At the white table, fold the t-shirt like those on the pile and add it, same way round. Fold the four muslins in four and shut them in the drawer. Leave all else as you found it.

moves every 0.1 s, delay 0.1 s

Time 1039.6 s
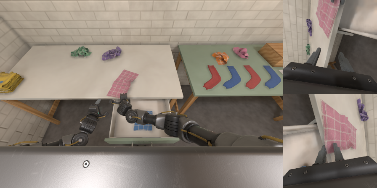C557 R468683361481563575501424565022e546628290 L428676343496547588500588453058e379623253 E500557

R500498499
R501498499
hold
R500499500500500500494
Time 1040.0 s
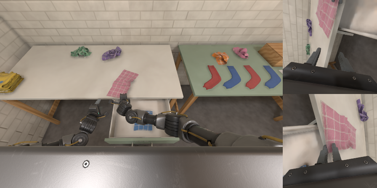C557 R468682361481564575500424565015e546628290 L428676343496547588500588453058e379623253 E500557

hold
R500499500
hold
R500500499501500500492
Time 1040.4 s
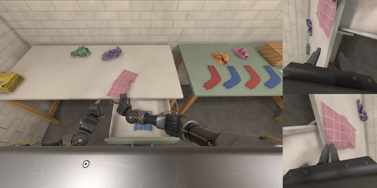C557 R468682361481564575500424565008e546628290 L428676343496547588500588453058e379623253 E500557

hold
R500501498
hold
hold
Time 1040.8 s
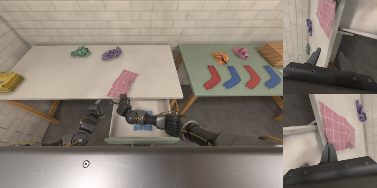C557 R468681360481563576501423564002e546628290 L428676343496547588500588453058e379623253 E500557

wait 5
R502501499500499500500
R504501498501499500500
R506501497502499500500
R507501497503499500500
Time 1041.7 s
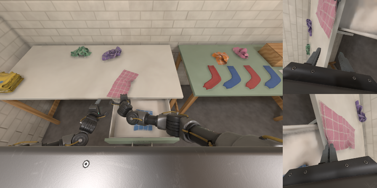C557 R469681360480561576500422562002e548629290 L428676343496547588500588453058e379623253 E500557

R508500497504499500500
R509500497504499501500
R509500496504499501500
R509501496504499501500
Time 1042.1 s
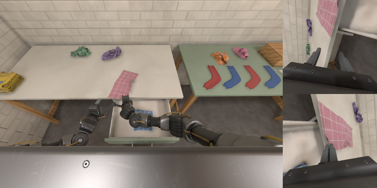C557 R472681359478557579500419558002e551629290 L428676343496547588500588453058e379623253 E500557

R509500496505499500500
R508500496505499500500
R508500496505499501500
R508500496504499501500
